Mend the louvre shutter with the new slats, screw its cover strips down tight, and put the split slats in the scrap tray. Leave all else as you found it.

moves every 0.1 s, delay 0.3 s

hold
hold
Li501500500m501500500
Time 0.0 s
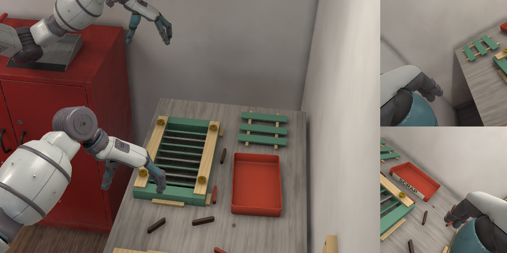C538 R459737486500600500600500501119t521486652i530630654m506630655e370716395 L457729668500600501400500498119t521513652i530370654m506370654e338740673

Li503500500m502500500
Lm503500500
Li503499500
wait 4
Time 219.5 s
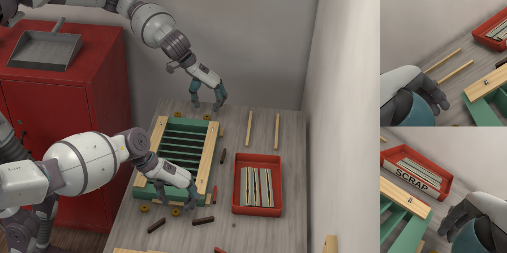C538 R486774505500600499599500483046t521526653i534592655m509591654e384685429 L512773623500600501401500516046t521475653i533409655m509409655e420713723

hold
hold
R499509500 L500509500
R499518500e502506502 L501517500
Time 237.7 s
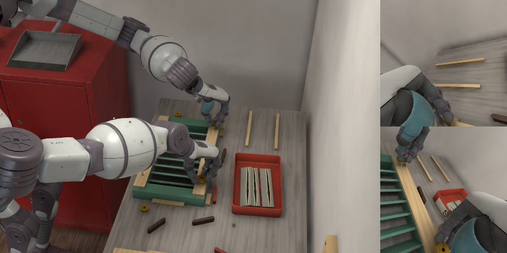C538 R505771529500600499586500550018t521537653i534574654m509576654e405676442 L518769596501600500414501449002t519455652i533436653m509430654e440732682

L499506499
L500507500
L500509500
hold
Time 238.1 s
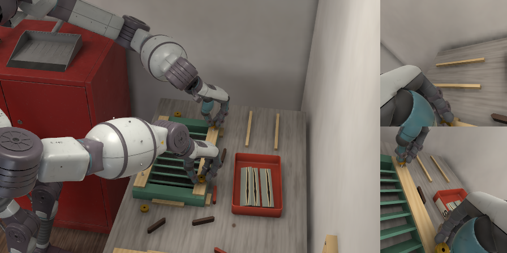C538 R505771529500600499586500550018t521537653i534574654m509576654e405676442 L518769596501600500414501449002t519455652i534436654m509430655e440732682

hold
L499505499
L499503499
L498502499
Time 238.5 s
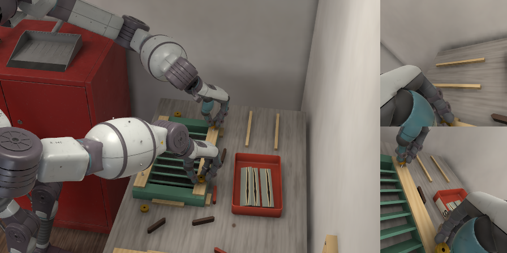C538 R505771529500600499586500550017t521537653i534574654m509576654e405676442 L518769596501600500414501449002t519455652i534436654m509430655e440732682

L496502498
L496503498t503488496i498506498m500508497
L497504498
L498506499
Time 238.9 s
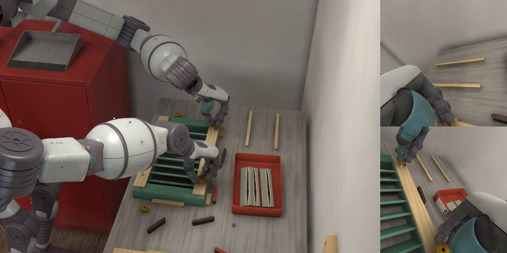C538 R505771529500600499586500550018t521537653i534574654m509576654e405676442 L518768596501600500414501449002t520455653i534436654m509430655e440732682

L499507498
L499508498
L498509498
hold
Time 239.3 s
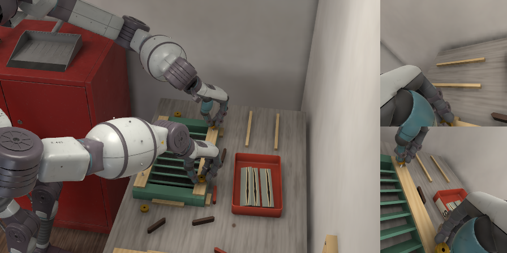C538 R505771529500600499586500550018t521537653i534574654m509576654e405676442 L517768596502600500414502449002t519455652i534436654m509430655e440732682

hold
L498505498
L499502497
L499502496
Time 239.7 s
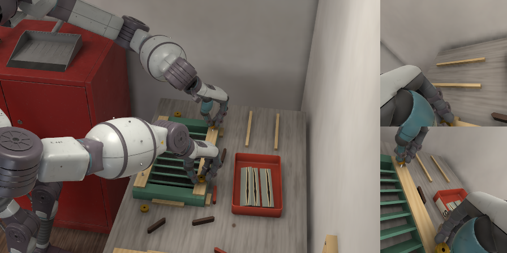C538 R505771529500600499586500550018t521537653i534574654m509576654e405676442 L517769596502600500414502449002t519455652i533436654m509429655e440732683

L500502495
L499503495
L499504495
L499506496
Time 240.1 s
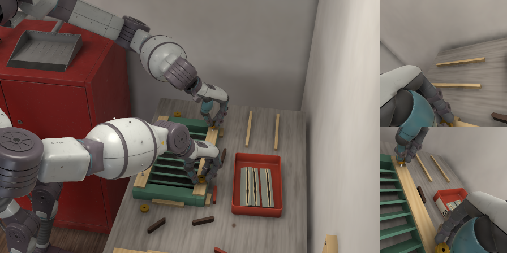C538 R505771529500600499586500550018t521537653i534574654m509576654e405676442 L517768596501600501414501449002t519455652i533436654m509429655e440732682

L499507496
L498508496
L498509496
hold
